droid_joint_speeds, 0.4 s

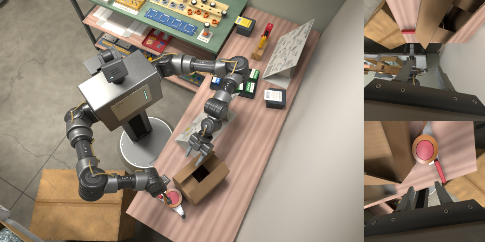R joints 112 15 -123 95 -56 27 -20, 522 -119 1003, -13 10 -99, 19 -97 -13, 52. L joints 111 38 -95 112 -47 13 94, 538 71 1172, 21 -65 -73, 98 19 10, 58. Torso joints 767. Base. Camera 753 -124 2342, -32 22 -92, 60 80 -2

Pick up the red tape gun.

[-0.47, -0.10, -0.13, -0.26, -0.16, -0.33, -0.63, 0.53, 0.02, -0.01, 0.20, 0.60, 0.07, -0.49, 1.08, 0.48, 0.001, 0.000, 0.000, 0.000]
